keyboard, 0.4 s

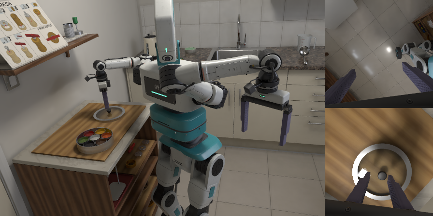R -417 721 1583, 0 100 0, -21 0 98, 48. L 297 523 806, 0 100 0, -69 0 72, 128. Base. Camera 811, -4 44 90, 100 9 0

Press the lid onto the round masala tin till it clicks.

R> d2 f7 w9
